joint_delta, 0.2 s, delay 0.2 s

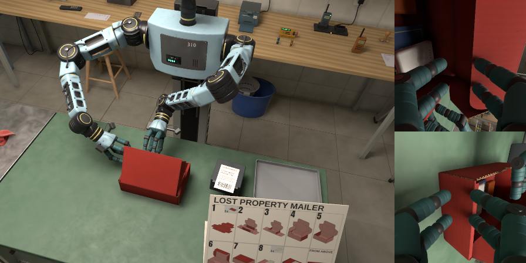R joints 69 56 -92 90 129 -50 -82, 481 -144 890, 1 74 -67, 0 67 74, 22, tips 18 -19 131, 19 20 131, -19 19 131, -19 -19 131. L joints 96 -3 -129 110 21 -93 -47, 483 -33 953, 94 -3 -34, 34 -1 94, 32, tips 19 24 131, 19 -24 131, -19 -24 131, -19 24 130. Torso joints 721. Base. Camera 1163 267 1882, -66 -12 -74, -23 97 5

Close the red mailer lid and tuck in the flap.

R500487488489484501510485t500500500i500477492m500481494r500500500 L562594637567714586360509t500505500i500496500m500496500r500505501 T499 B500500500
